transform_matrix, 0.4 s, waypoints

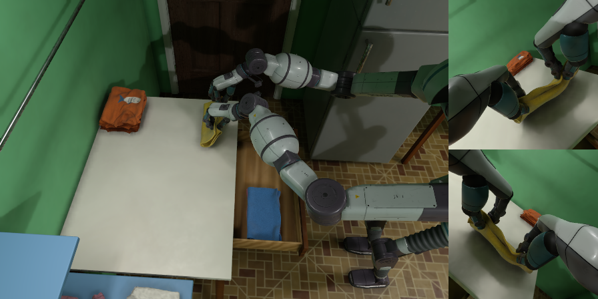R 900 -388 877, 22 7 -97, 95 22 23, 0, tips 23 41 154, 33 57 153, 6 60 153. L 902 -254 876, 20 -7 -98, -95 23 -21, 4, tips 21 -43 154, 28 -68 155, 6 -68 155. Base. Camera 819 664 1963, 3 -59 -81, -100 -7 1
right matrix: -0.228 0.949 0.216 0.900 0.973 0.217 0.073 -0.388 0.022 0.227 -0.974 0.877; gripper: 0.000; thumb: 0.023 0.041 0.154; index: 0.033 0.057 0.153; middle: 0.006 0.060 0.153
left matrix: -0.240 -0.950 0.200 0.902 -0.971 0.231 -0.068 -0.254 0.018 -0.210 -0.977 0.876; gripper: 0.004; thumb: 0.021 -0.043 0.154; index: 0.028 -0.068 0.155; middle: 0.006 -0.068 0.155
base: 0.000 0.000 0.000

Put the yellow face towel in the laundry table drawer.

right matrix: -0.229 0.946 0.230 0.866 0.973 0.216 0.078 -0.372 0.024 0.242 -0.970 0.908; thumb: 0.024 0.072 0.143; index: 0.028 0.043 0.146; middle: 0.006 0.055 0.150
left matrix: -0.241 -0.946 0.217 0.868 -0.970 0.231 -0.071 -0.239 0.017 -0.227 -0.974 0.908; gripper: 0.000; thumb: 0.025 -0.073 0.142; index: 0.029 -0.050 0.147; middle: 0.007 -0.058 0.150
